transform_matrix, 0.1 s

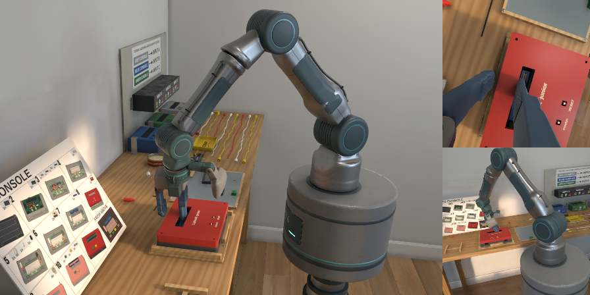R 534 70 43, -10 -24 -97, -93 36 1, 41. Base. Camera 680 1176 660, -21 -91 -35, -98 21 4
matrix: -0.344 -0.934 -0.101 0.534 -0.903 0.358 -0.239 0.070 0.260 0.009 -0.966 0.043; gripper: 0.041
base: 0.000 0.000 0.000

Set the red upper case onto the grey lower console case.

matrix: -0.343 -0.934 -0.103 0.532 -0.903 0.358 -0.238 0.070 0.259 0.011 -0.966 0.046; gripper: 0.049
